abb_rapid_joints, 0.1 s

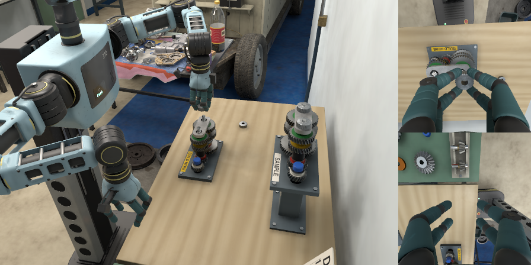R joints 96 102 -93 132 -89 93 33, 322 -385 166, 0 0 -100, -100 5 0, 43, tips 19 -30 131, 19 29 131, -19 30 131, -19 -30 131. L joints 101 33 -94 107 -80 90 159, 422 75 203, -1 0 -100, 10 100 0, 8, tips 19 11 130, 19 -12 131, -19 -11 130, -19 11 130. Torso joints 728. Base. Camera 633 -892 828, -18 78 -60, 98 19 -5
T_ROB_R: MoveAbsJ [95.9,101.8,-93.0,131.6,-89.0,92.8,32.5], vmax, fine, tool0;
T_ROB_R: g_MoveTo 43.1;
T_ROB_R: Set_thumb [18.6,-29.8,131.1];
T_ROB_R: Set_index [18.6,29.5,130.8];
T_ROB_R: Set_middle [-18.6,29.8,130.6];
T_ROB_R: Set_ring [-18.6,-30.4,130.7];
T_ROB_L: MoveAbsJ [101.4,32.8,-93.9,107.4,-80.0,89.6,158.6], vmax, fine, tool0;
T_ROB_L: g_MoveTo 7.5;
T_ROB_L: Set_thumb [18.8,11.5,130.2];
T_ROB_L: Set_index [18.6,-12.2,130.6];
T_ROB_L: Set_middle [-18.6,-11.3,130.2];
T_ROB_L: Set_ring [-18.6,11.4,130.3];
Set_torso [727.8];
Set_base [0.0,0.0,0.0];

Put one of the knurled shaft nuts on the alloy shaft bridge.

T_ROB_R: MoveAbsJ [96.0,101.9,-92.9,131.7,-88.9,92.8,32.6], vmax, fine, tool0;
T_ROB_R: Set_thumb [18.6,-30.0,131.1];
T_ROB_R: Set_index [18.6,29.8,130.9];
T_ROB_R: Set_middle [-18.6,29.6,130.7];
T_ROB_R: Set_ring [-18.6,-30.9,131.2];
T_ROB_L: MoveAbsJ [100.8,31.1,-94.4,105.7,-80.9,88.5,161.5], vmax, fine, tool0;
T_ROB_L: g_MoveTo 0.0;
T_ROB_L: Set_thumb [18.0,3.5,127.0];
T_ROB_L: Set_index [18.6,2.1,124.6];
T_ROB_L: Set_middle [-18.6,0.7,125.1];
T_ROB_L: Set_ring [-18.6,-2.1,124.3];
Set_base [0.1,0.0,0.0];
